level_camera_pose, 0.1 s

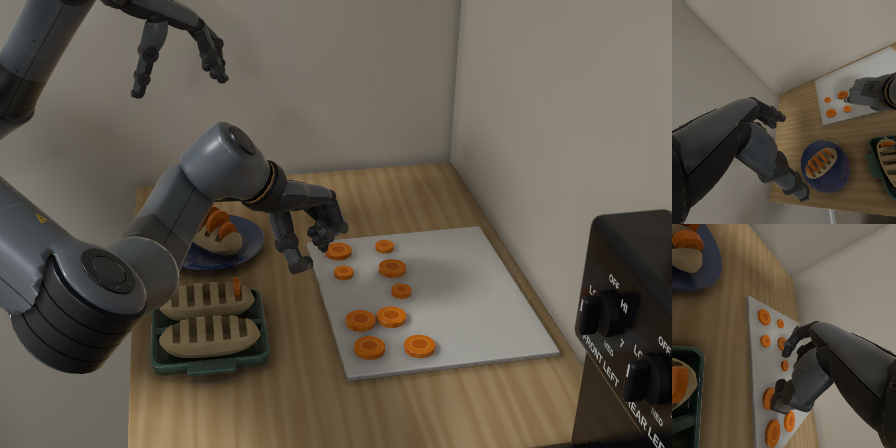R -21 656 1048, 37 91 -20, 53 -3 85, 21, tips 17 20 107, 26 72 109, 6 44 75, -13 40 66. L -213 450 1177, 0 100 0, -83 0 -56, 96, tips 17 13 122, 29 -106 123, 6 -107 125, -18 -107 121. Base. Camera 1637, 0 50 87, 100 0 0
R495664512537591480553497585021t500500500i500500500m500500500r500500500 L447612544500600500417500444096t500500500i500500500m500500500r500500500 B500500500

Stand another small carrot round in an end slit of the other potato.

R500665513525595484561497579021
